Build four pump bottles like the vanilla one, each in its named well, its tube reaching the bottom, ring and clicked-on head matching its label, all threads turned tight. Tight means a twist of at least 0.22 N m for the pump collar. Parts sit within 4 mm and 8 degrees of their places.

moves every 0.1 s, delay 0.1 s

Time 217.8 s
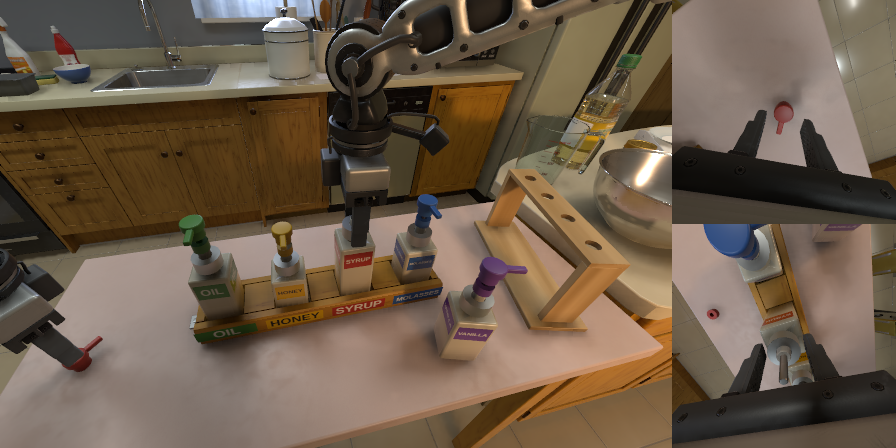C540 R506566323500600500520500402048e567486296 L406593292500600500412500547044e371520231

R500500500500444500500
R500500500500444500500
R500500501500444500500
R500500500500443500500e505510505
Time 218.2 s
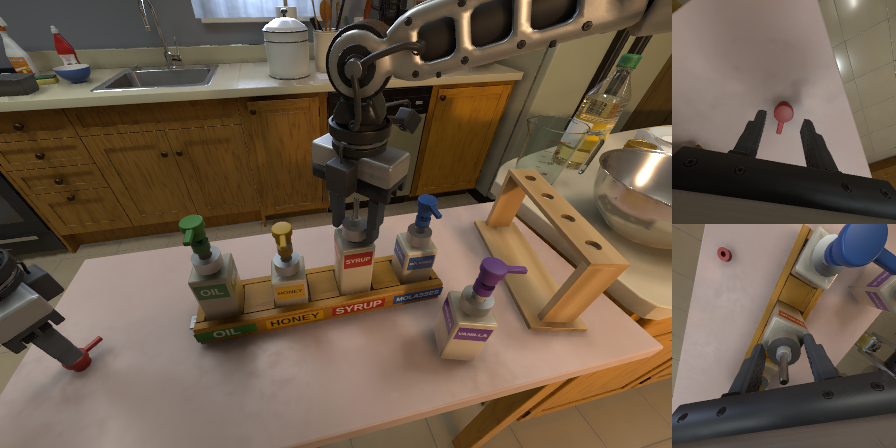C540 R506567323500600500585500447048e571492300 L406593292500600500412500547044e371520231

R500500500500443500500
R500500500500444500500
R500500500500444500500
R500500500500444500500e504510504
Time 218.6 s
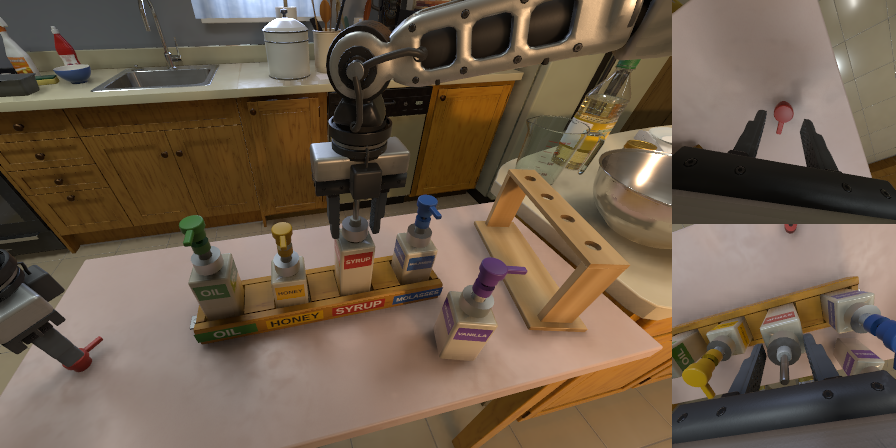C540 R506567323500600500596500528048e573497302 L406593292500600500412500547044e371520231

R500500500500443500500
R500500500499443500500
R500501500499444500500e502509503
R500500500500444500500
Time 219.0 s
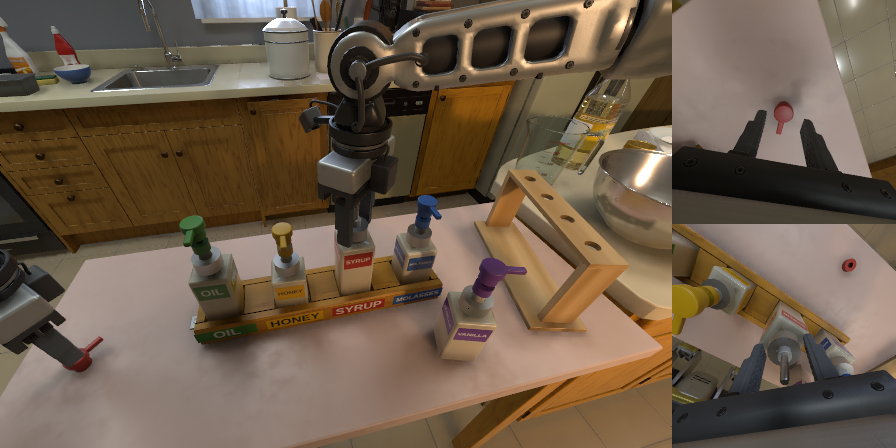C540 R506567323500600500543500590048e575502304 L406593292500600500412500547044e371520231

R500500500500444500500
R500500500500443500500
R500500500500443500500e501506502
R500500500500444500500
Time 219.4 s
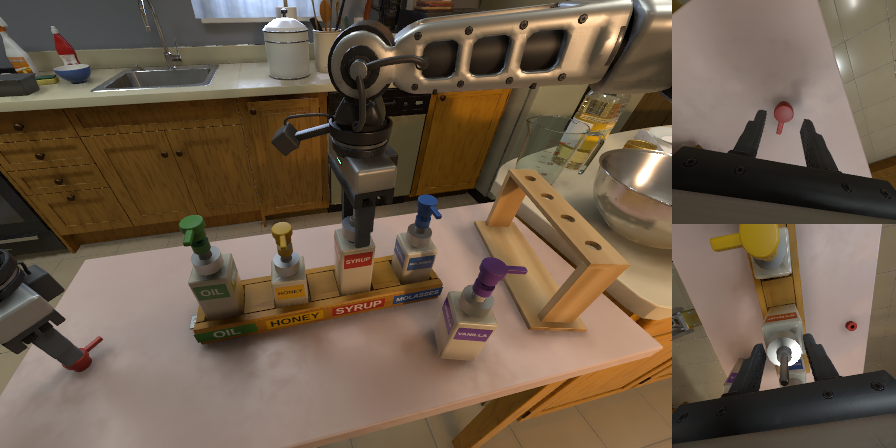C540 R506567323500600500463500593048e575506305 L406593292500600500412500547044e371520231

R500500500500448500500
R500501500500467500500
R500500500500491500484
R500500500500521500500
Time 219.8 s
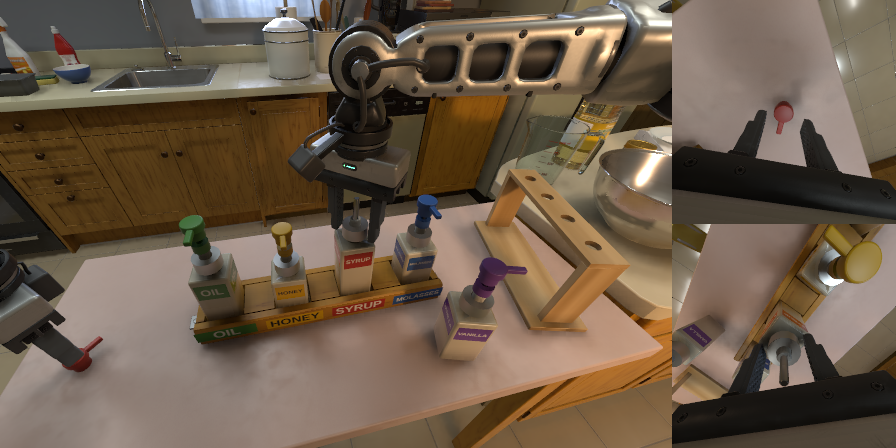C540 R506567323500600500412500547048e576509306 L406593292500600500412500547044e371520231

R500500500500544500492e498492498
R500500500500555500500
R500500500500557500500
R500500500500557500500e498490497
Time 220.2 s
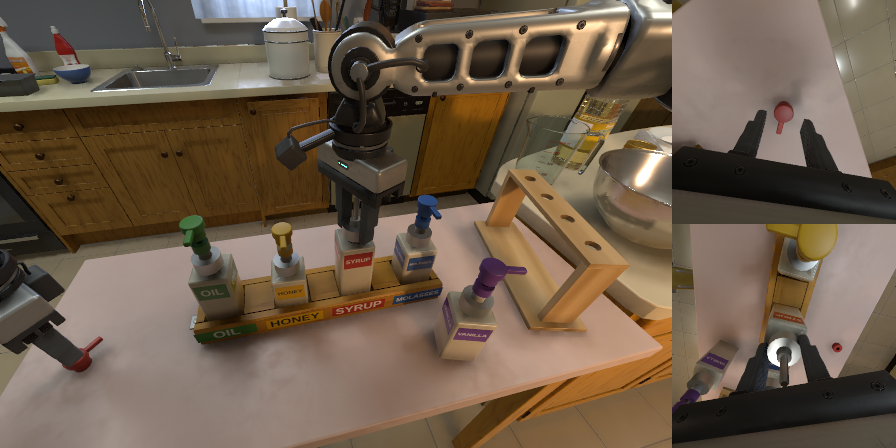C540 R506567323500600500447500585037e575506306 L406593292500600500412500547044e371520231

R500500500500556500500
R500500500500556500500
R500500500500557500500e498490496
R499500500500557500500
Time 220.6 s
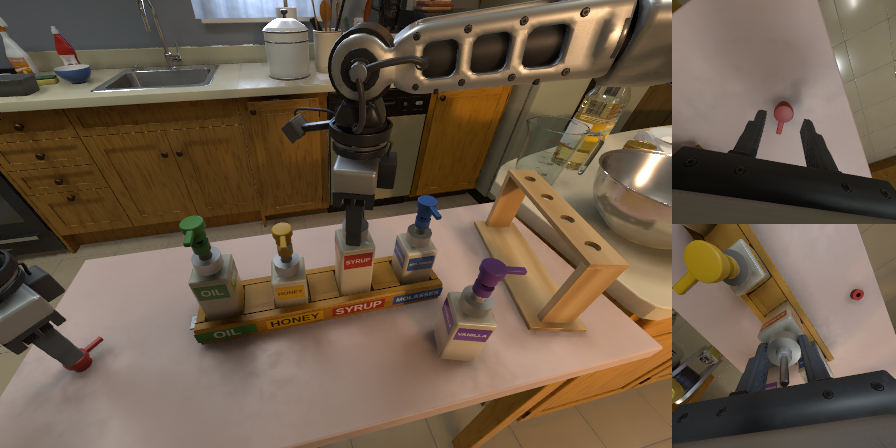C540 R506567323500600500527500596037e575503304 L406593292500600500412500547044e371520231

R499500500500557500500
R500500500500556500500
R500500500500556500500e497487495
R500500500501556500500
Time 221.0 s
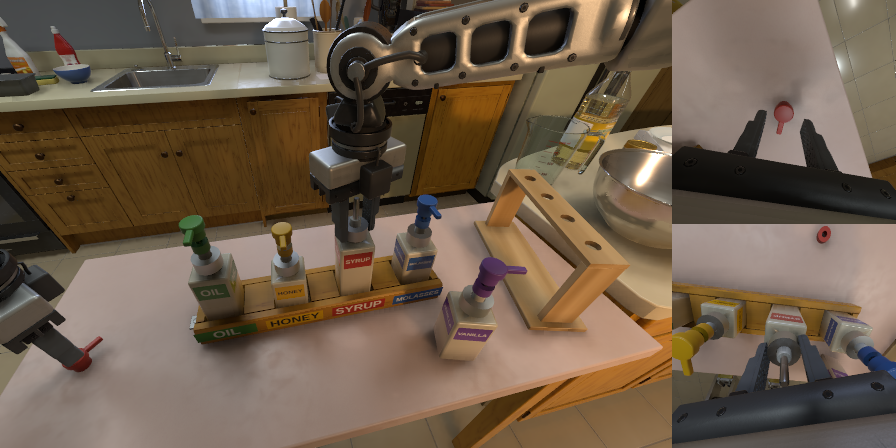C540 R506567323500600500590500544037e574499303 L406593292500600500412500547044e371520231

R500500500501557500500
R500500500500557500500
R499500500500557500500e493486493
R499500500500556500500
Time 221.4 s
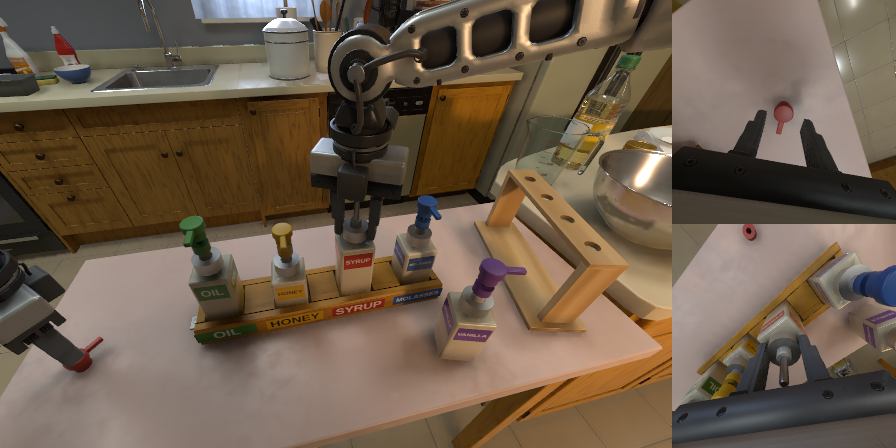C540 R506567323500600500593500463037e572494301 L406593292500600500412500547044e371520231

R499500500500556500500
R500500500500556500500
R500500500500553500500
R500500500500534500500
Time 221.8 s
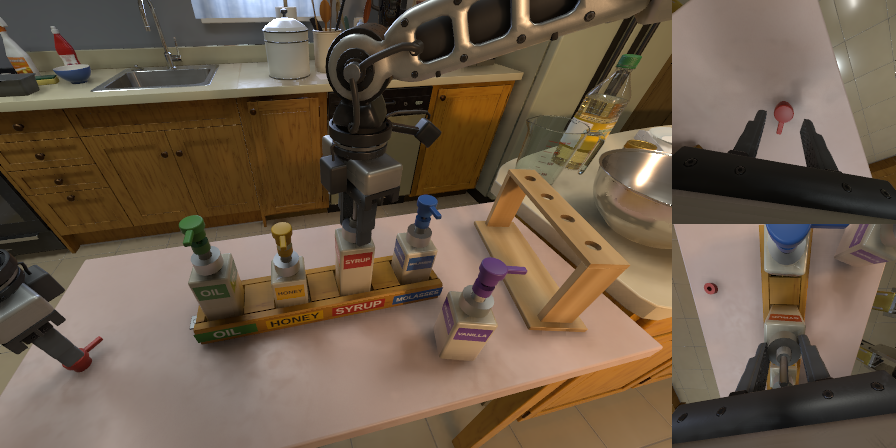C540 R506567323500600500535500406037e569488298 L406593292500600500412500547044e371520231

hold
R500500500500502500500
hold
hold
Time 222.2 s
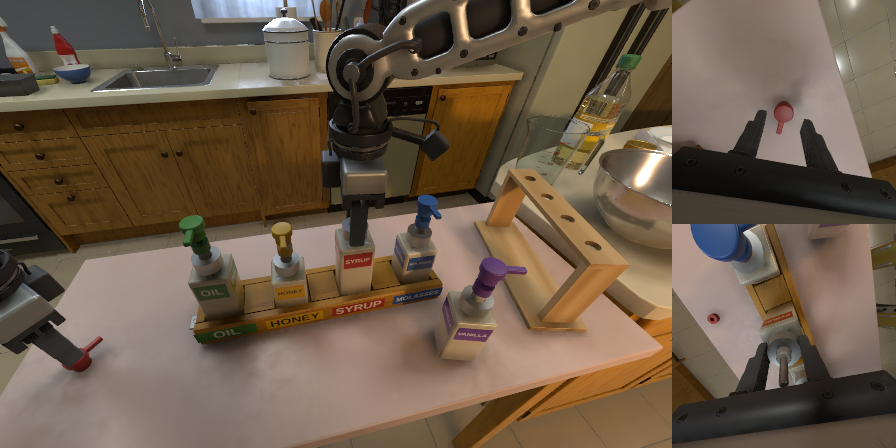C540 R506567323500600500506500400037e567486297 L406593292500600500412500547044e371520231

R500500500500476500511
R500500500500453500500
R500500500500444500500
R500500500500444500500e506511506
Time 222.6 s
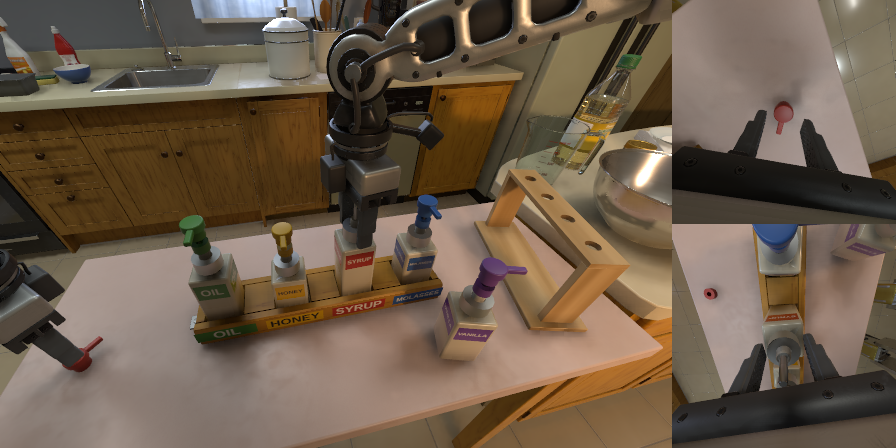C540 R506567323500600500548500412048e569488298 L406593292500600500412500547044e371520231

R500500500500444500500
R500500500500444500500
R500500501500444500500
R500500500500443500500
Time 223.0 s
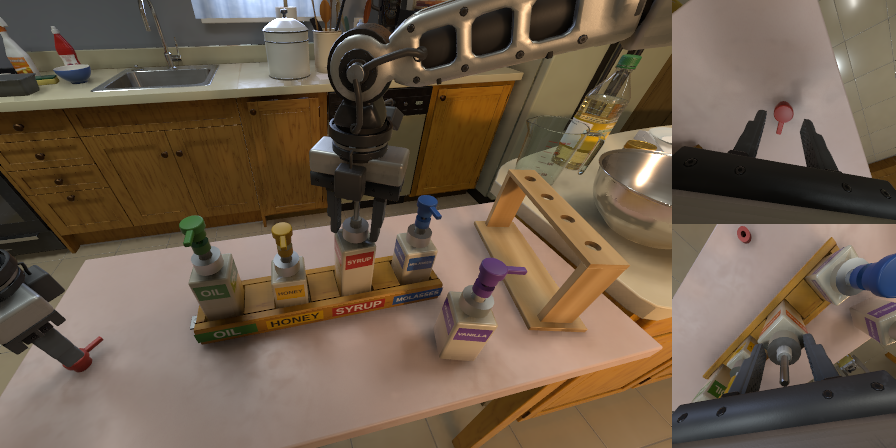C540 R506567323500600500597500476048e572494301 L406593292500600500412500547044e371520231

R500500500500443500500e503510504
R500500500500444500500
R500500500500444500500
R500501500500444500500
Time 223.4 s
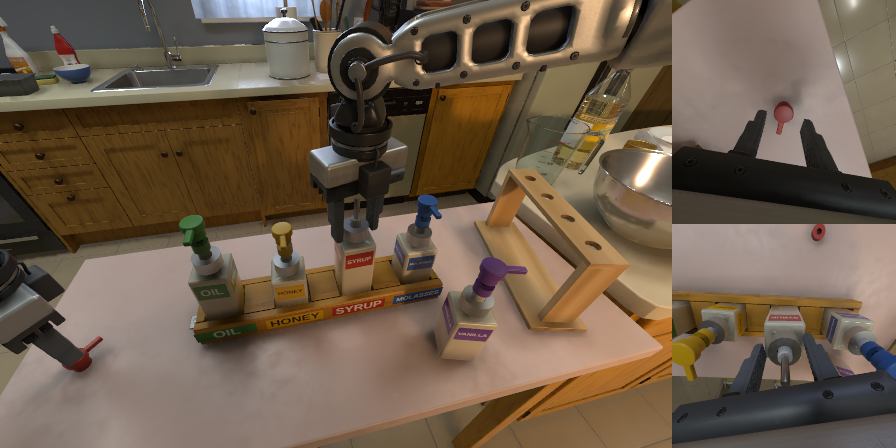C540 R506567323500600500583500556048e574499303 L406593292500600500412500547044e371520231

R500500500500443500500e502508503
R500500500500443500500
R500500500500444500500
R500500500500444500500
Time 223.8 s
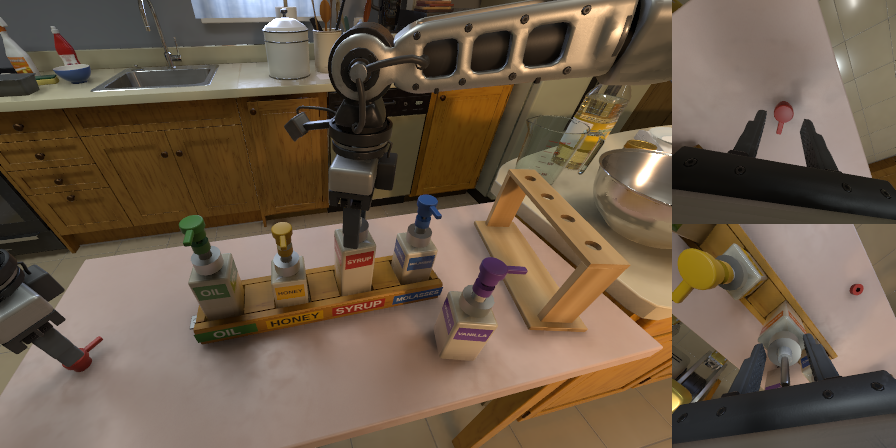C540 R506567323500600500514500599048e575503304 L406593292500600500412500547044e371520231

R500500500500444500500e501508503
R500500500500447500500
R500500500500466500500
R500500500500491500483
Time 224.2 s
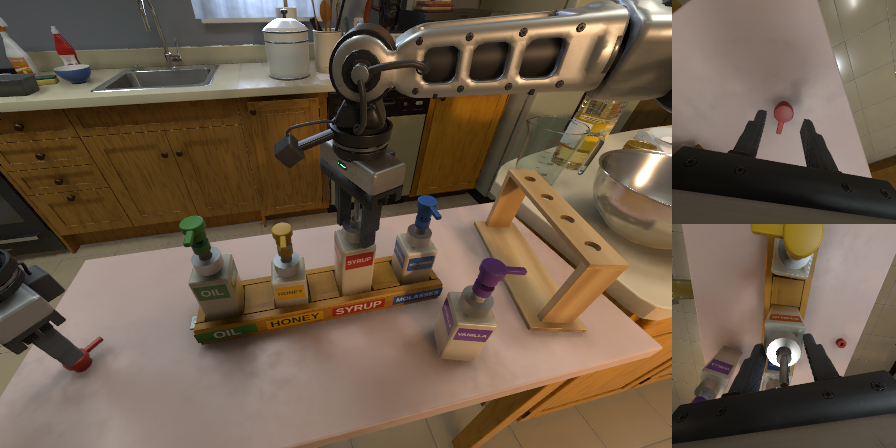C540 R506567323500600500440500580048e576507306 L406593292500600500412500547044e371520231

R500501500500520500500
R500501500500541500500e498493498
R500500500500550500500
R500500500500552500500
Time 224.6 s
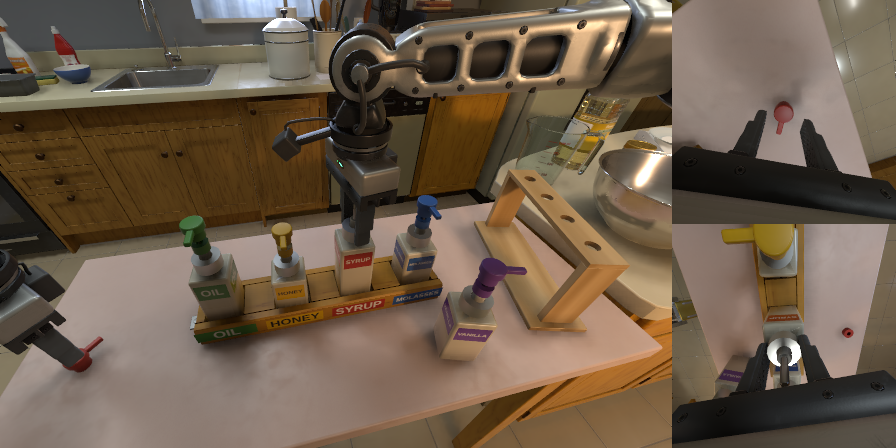C540 R506567323500600500472500596036e576506305 L406593292500600500412500547044e371520231

R500500500500552500491e497490497
R500500500500552500500
R500500500500552500500
R500500500500552500500e497490496
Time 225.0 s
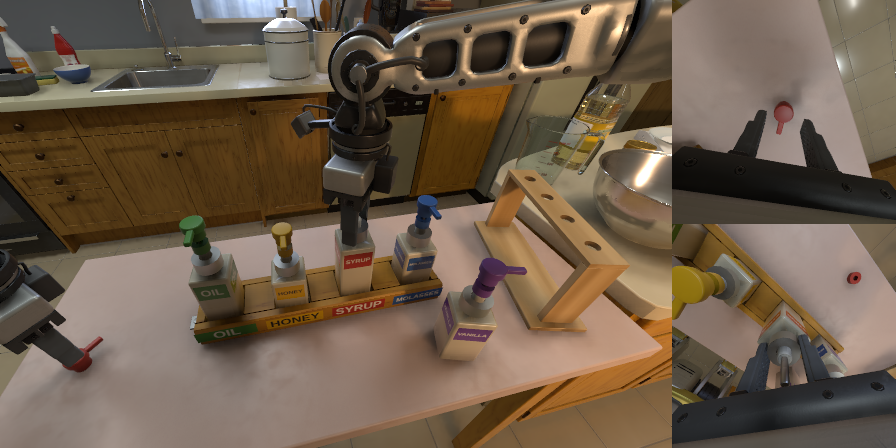C540 R506567323500600500547500588036e575502304 L406593292500600500412500547044e371520231

R500500500500552500500
R500500500500552500500
R500500500500551500500
R500500500500551500500e496489496
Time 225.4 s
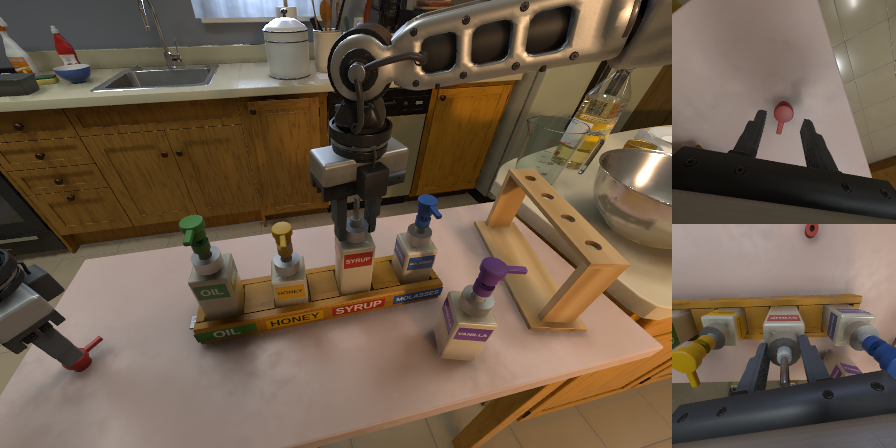C540 R506567323500600500595500531036e573498303 L406593292500600500412500547044e371520231

R500500500500552500500
R500500500500552500500
R500500500500552500500
R500500500500552500500e494486493
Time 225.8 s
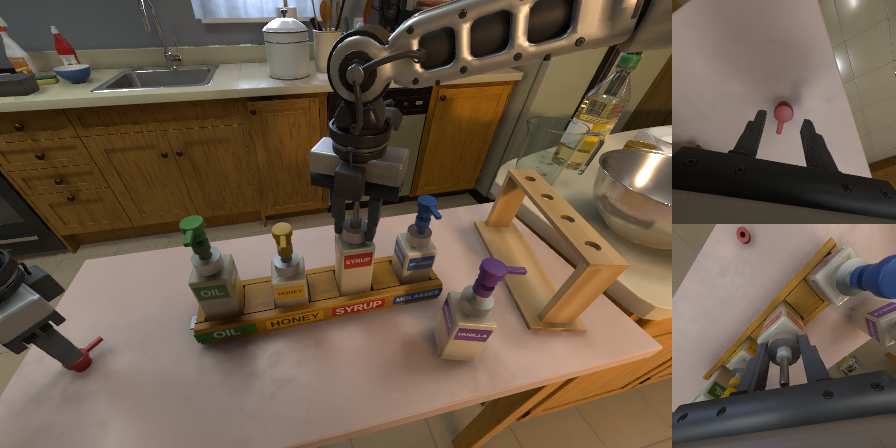C540 R506568323500600500590500457036e572494301 L406593292500600500412500547044e371520231

R500500500500552500500
R500500500500552500500
R500500500500552500500
R499500500501549500500
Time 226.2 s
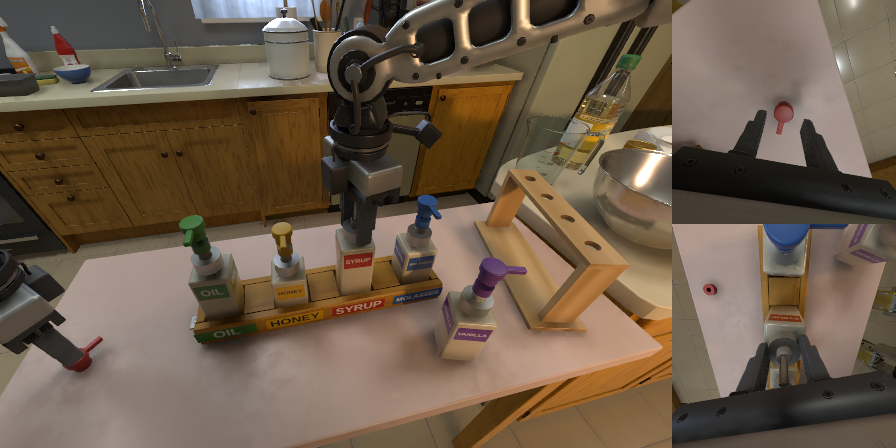C540 R506568323500600500536500407036e569489298 L406593292500600500412500547044e371520231

R500500501500533500500
R500500501500514500500
hold
hold
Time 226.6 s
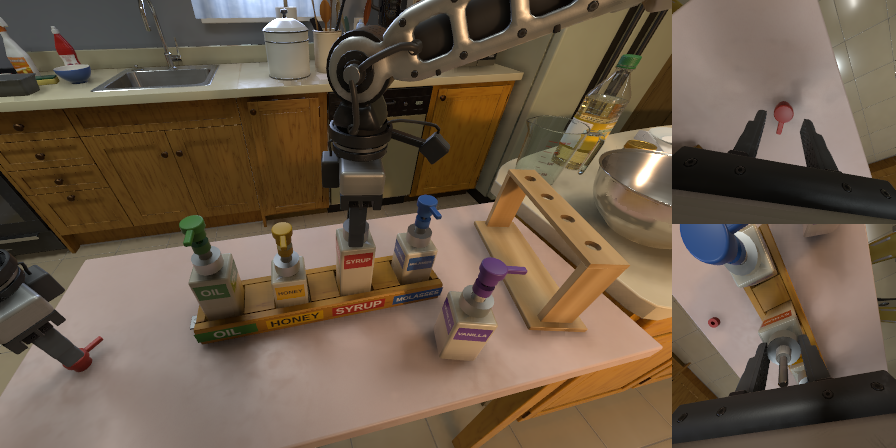C540 R506568323500600500500500400037e567486297 L406593292500600500412500547044e371520231

R500500501500501500513
hold
hold
hold
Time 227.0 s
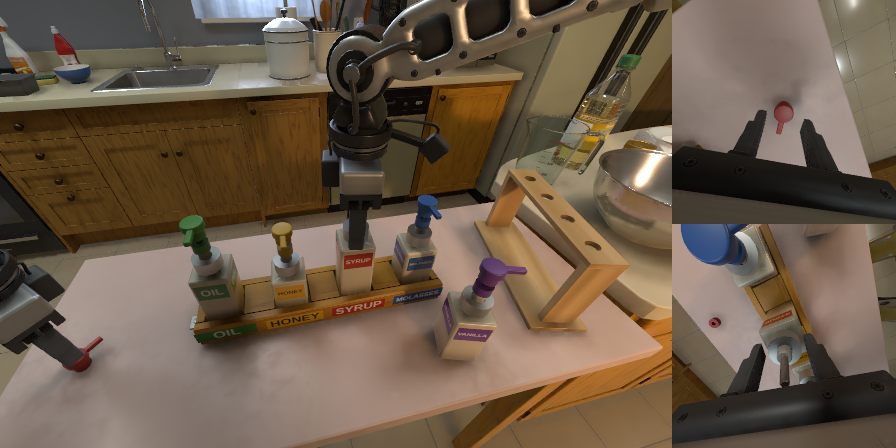C540 R506568323500600500499500400050e567486297 L406593292500600500412500547044e371520231

R500498499
R500491499
R500480500
R500466500
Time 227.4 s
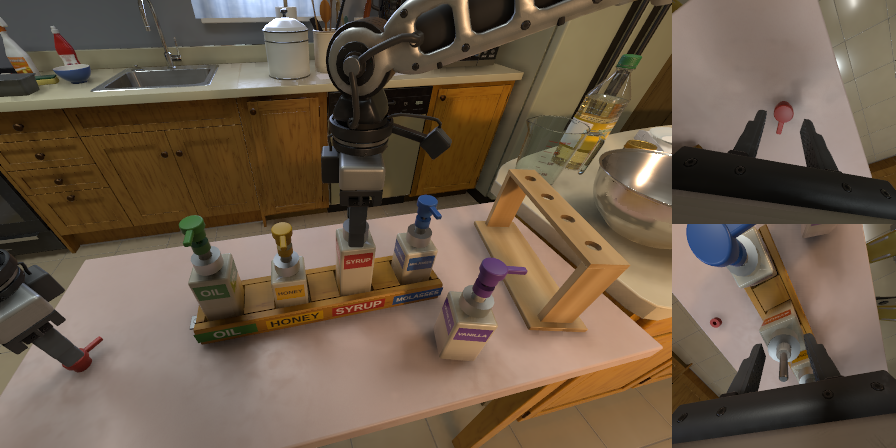C540 R506565323500600500499500400050e568485296 L406593292500600500412500547044e371520231

R500457500
R500459504
R501469511
R503486523
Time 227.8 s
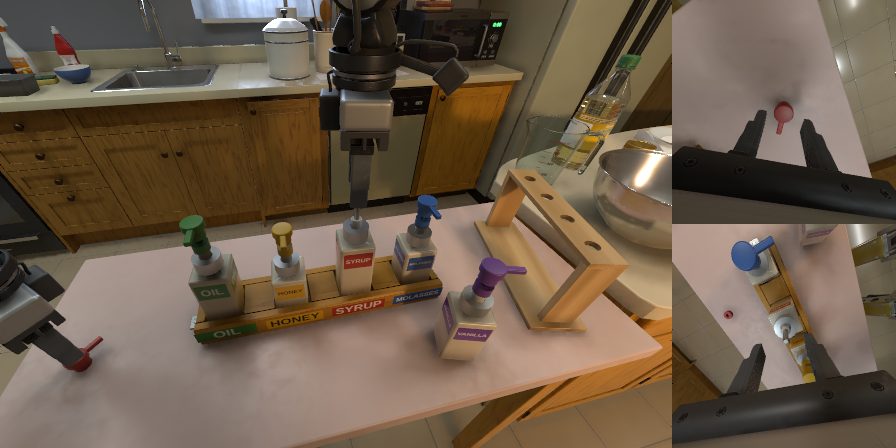C540 R506548324500600500499500400050e569481292 L406593292500600500412500547044e371520231

R504502535500500500488
R505517541
R506526543
R505533541
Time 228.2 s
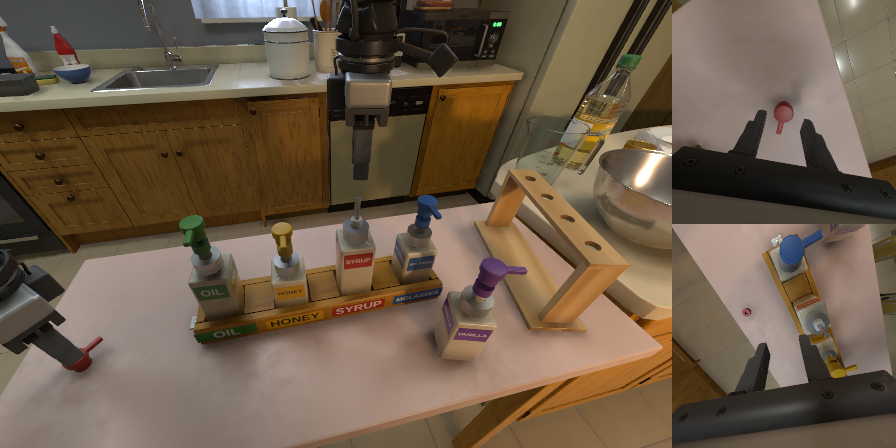C540 R508550339500600499499499400038e566485296 L406593292500600500412500547044e371520231

R505536539
R504539536e490532520
R504542533
R503546527
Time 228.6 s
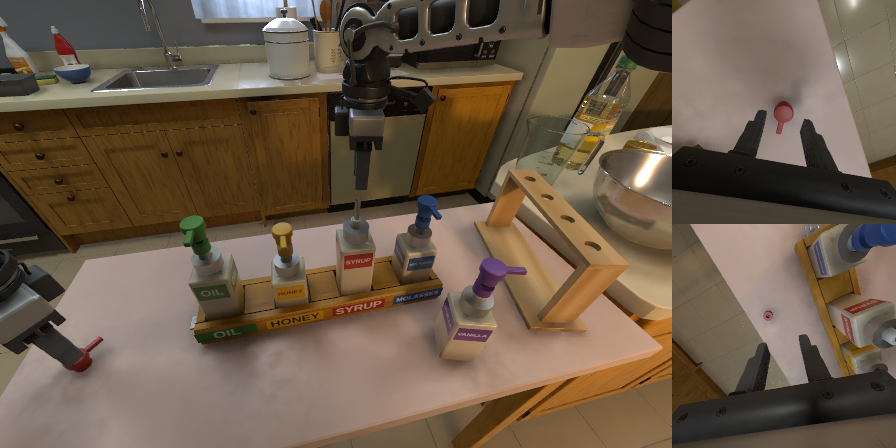C540 R510566356500600499499499400038e561497305 L406593292500600500412500547044e371521231

R502548521e493536513
R501548511e497534511
R501547504
R500536501
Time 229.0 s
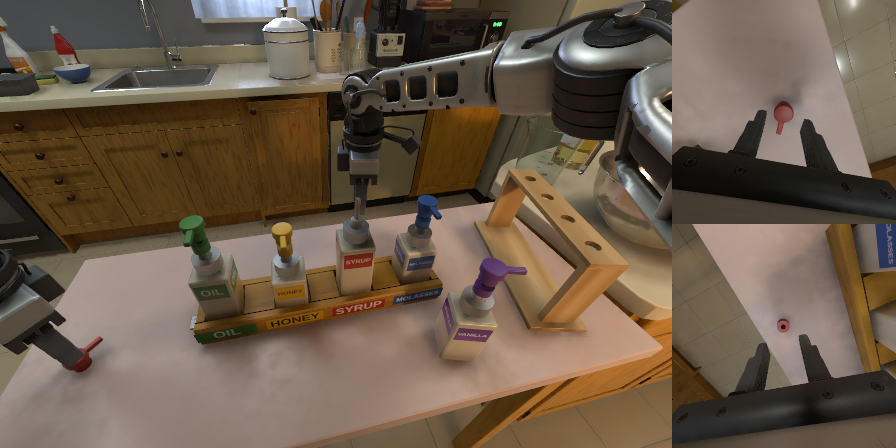C540 R511587363500600499499499400038e557512311 L406593292500600500412500547044e371521231

R500525500
R500512500
hold
hold
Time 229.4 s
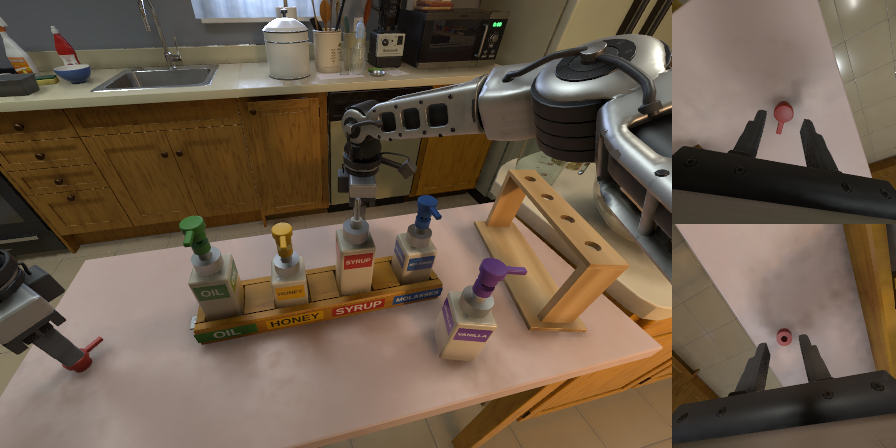C540 R511596363500600500499500400038e557518312 L406593292500600500412500547044e371520231

R499506500
R499513500
R499517499
R500515500
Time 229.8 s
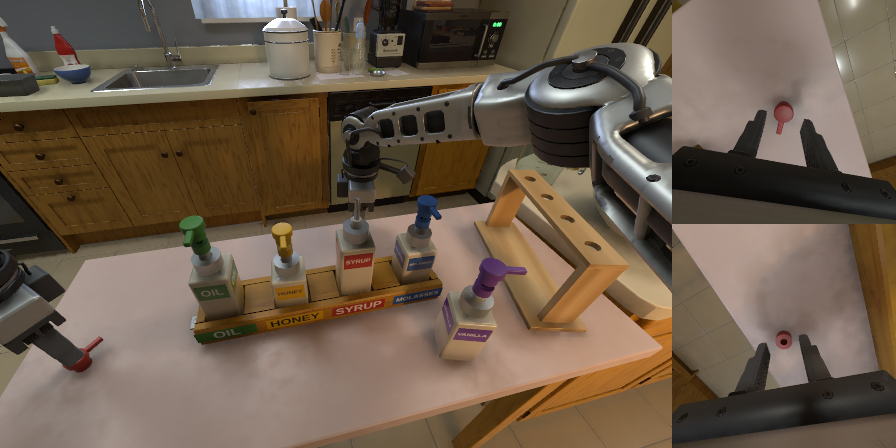C540 R511600363500600500499500400038e556520312 L406593292500600500412500547044e371520231

R500510500
R500505500500500500480
R500501500
R500499500
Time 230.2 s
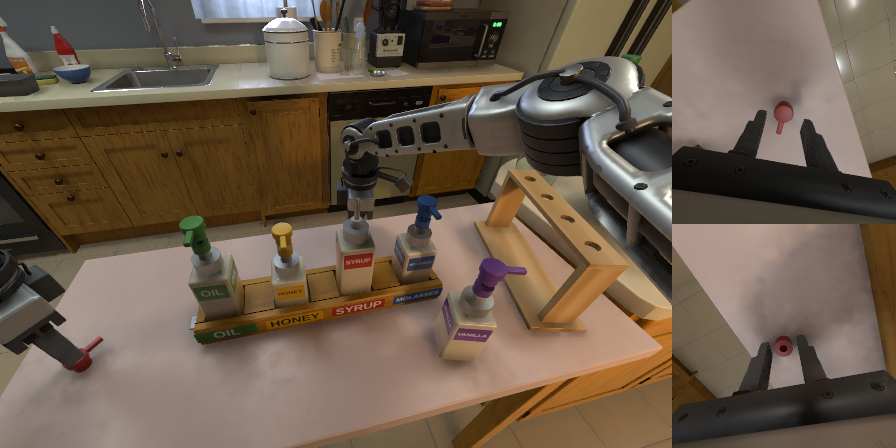C540 R511603363500600500499500400021e555522313 L406593292500600500412500547044e371520231

R500498500500500500495
hold
hold
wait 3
R500492500
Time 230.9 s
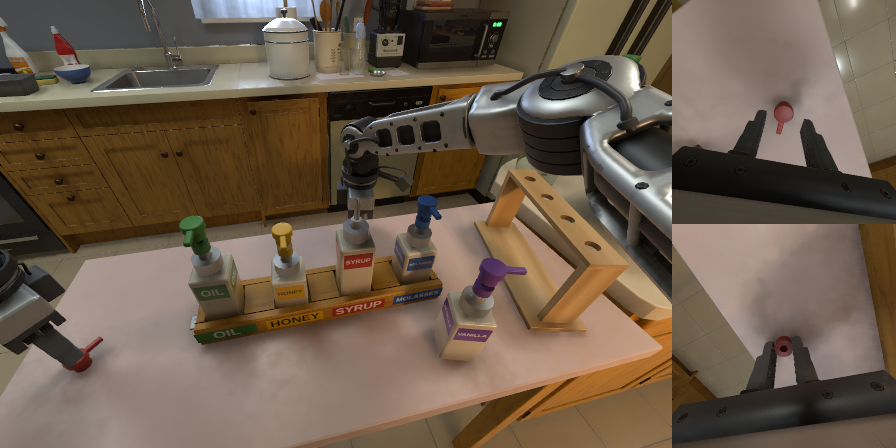C540 R511603363500600500499500400021e556522313 L406593292500600500412500547044e371520231

R500481499
R500468496
R499459492500498500500
R498454486500497500500
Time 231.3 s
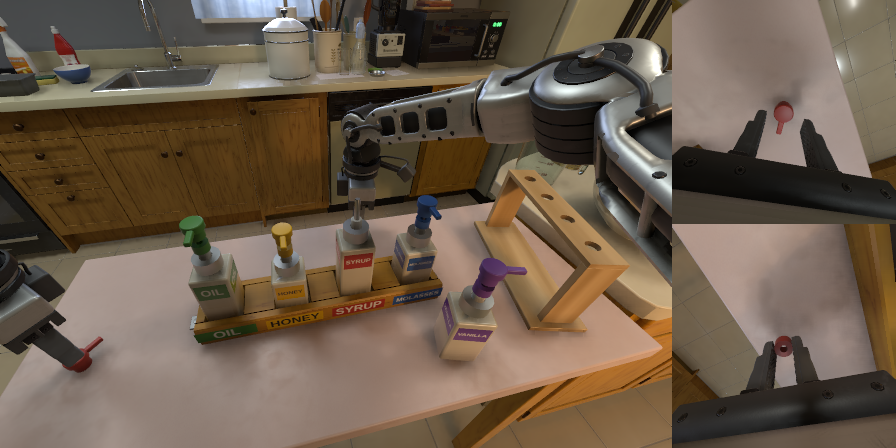C540 R511595362500600500499500400021e557517312 L406593292500600500412500547044e371520231

R497454480500496500500
R497456476500496500500
R497457474499495500500
R497458472499495500500
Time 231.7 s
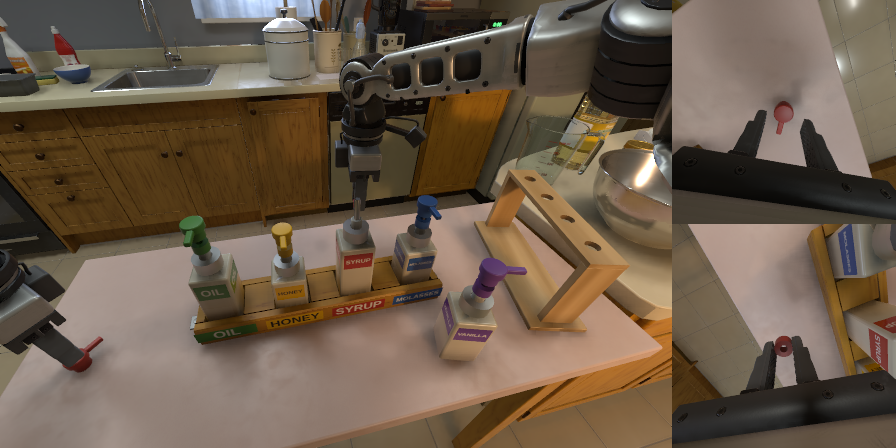C540 R509576354500600501504501400021e563505308 L406593292500600500412500547044e371520231

R496459471500495500500
R496460469500494499500e508475485
R496462467499493499500e507476484
R496465466499493500500
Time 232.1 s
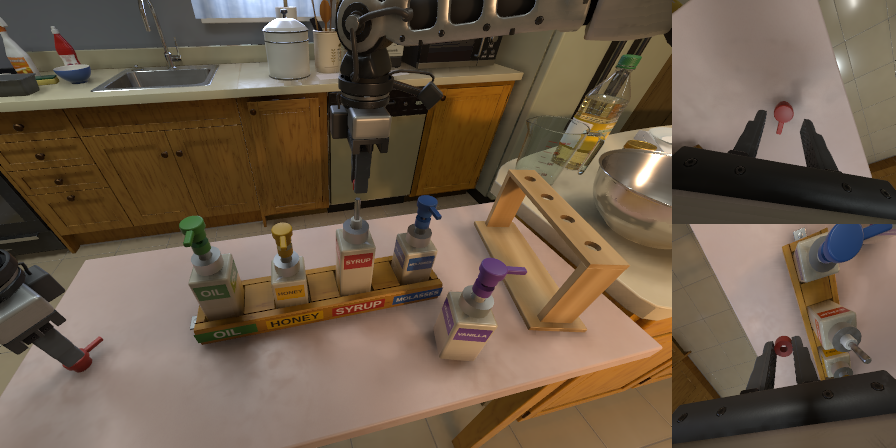C540 R508558342500600501512501401021e568494302 L406593292500600500412500547044e371520231

R496469466499494500500
R496481469500495500500
R497493474500495500500
R498505484
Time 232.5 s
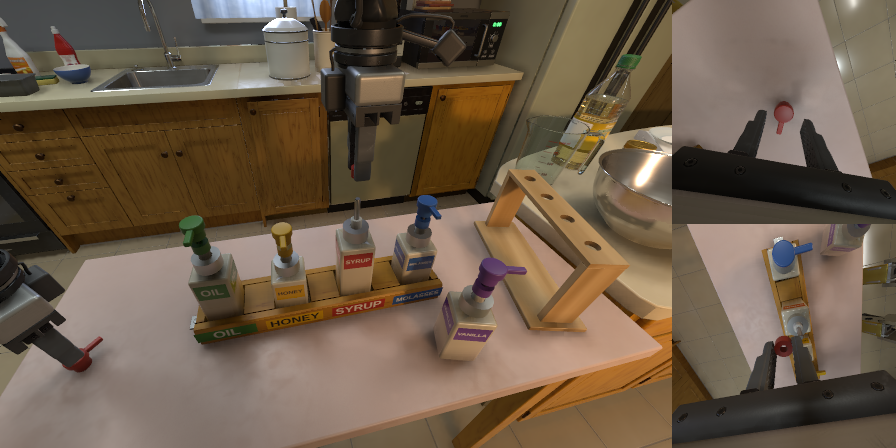C540 R506545328500600501521501402021e571487296 L406593292500600500412500547044e371520231

R499512493499498500500
R499511498
hold
hold
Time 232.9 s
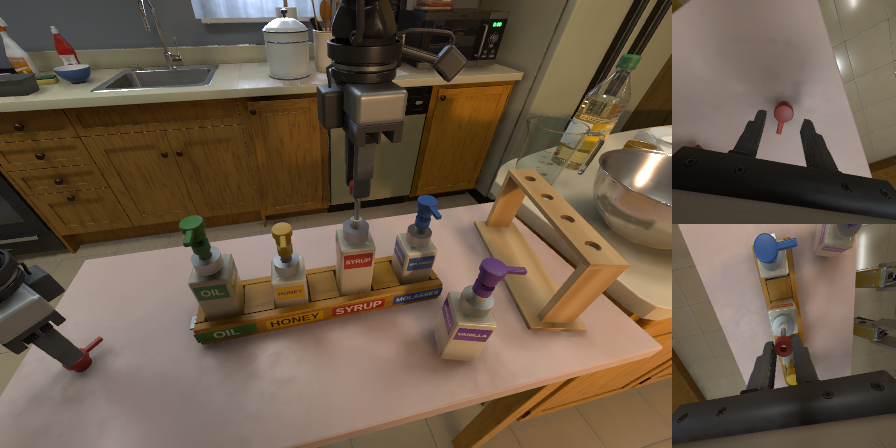C540 R506548323500600500525500403021e572487296 L406593292500600500412500547044e371520231

hold
R501506501 L500508500
R501513501 L500517499e499509501
R501518501 L500520499e499511502
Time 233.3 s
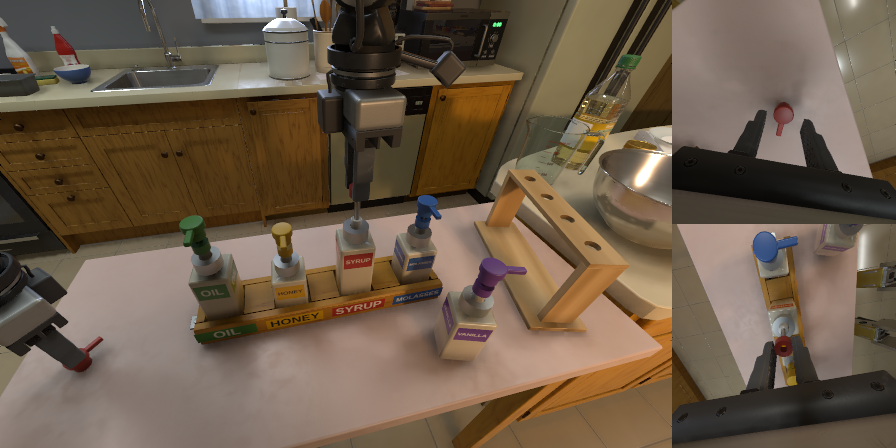C540 R506550323500600500525500403021e572487296 L406596292500600500412500547044e371521232

R500519500 L500518500
R500517500 L500512501
R500515500 L500506500500499500474
R500509500
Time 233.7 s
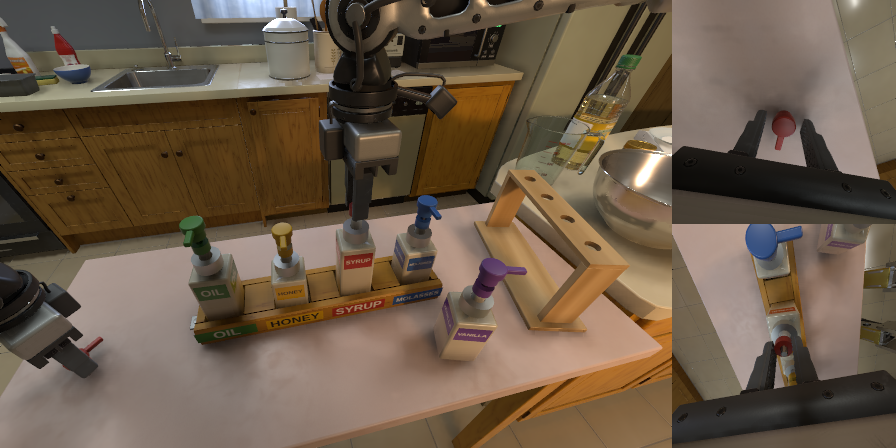C540 R506558323500600500525500403021e572490298 L406602292500600500412500547044e371524233

L500498499500500500500
hold
hold
hold
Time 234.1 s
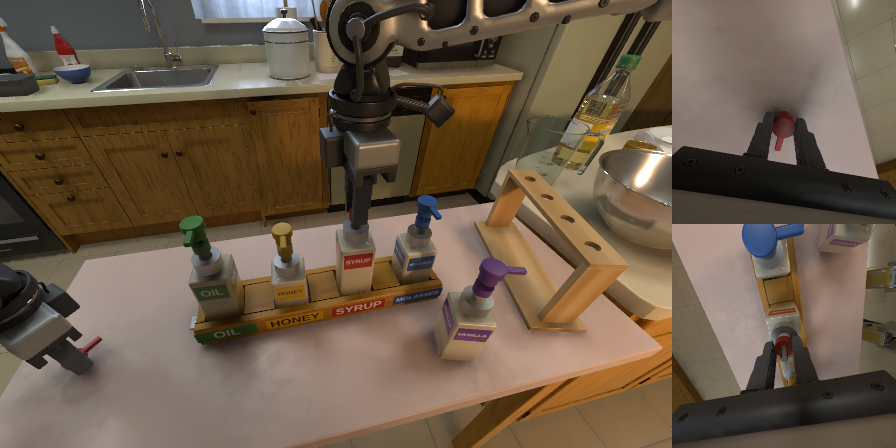C540 R506559323500600500525500403021e572491299 L406602292500600500411500546026e371524233

hold
hold
R500500500500500500513
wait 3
R500495500 L500495500
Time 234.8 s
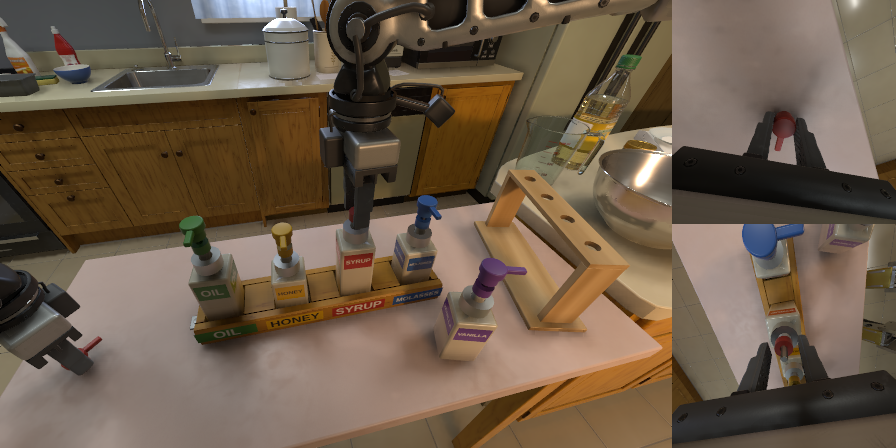C540 R506559323500600500525500403034e572491299 L406602292500600500411500546026e371524233

R500485500 L500485500
R502473500 L501470500
R504464500 L500455501
R514464501 L500446500
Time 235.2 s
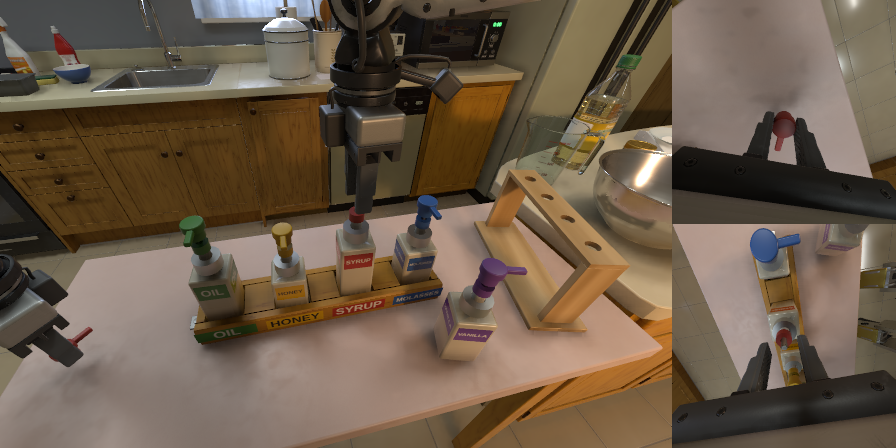C540 R506551323500600500525500403034e573489297 L406593292500600500411500546026e371523231

R529471503 L500442500
R542483505 L505443501499503500500e503481500
R550495506e538507484 L513446504499509500500
R553503506 L525454508499517500500
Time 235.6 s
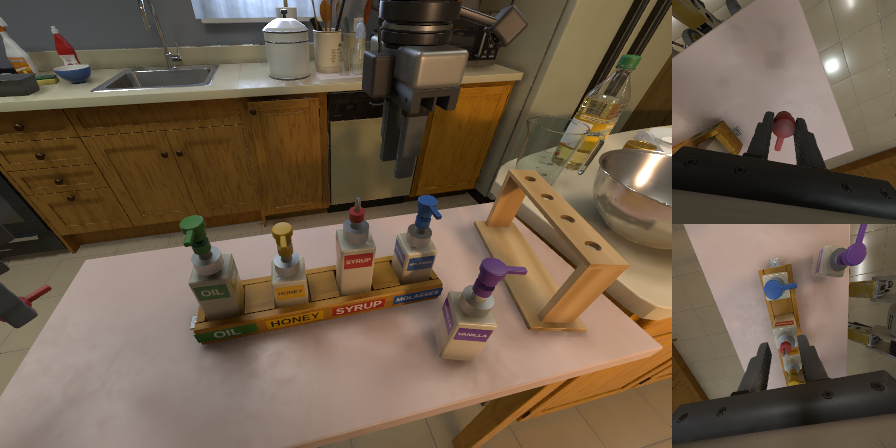C540 R520541325500600500525500403034e582487292 L407568292500600500413500549026e371517229

R553507506 L538462512500526500500
R551509506 L547470516500533500500
R550509506 L552476517500537500500
R542505505 L554481517500538500500
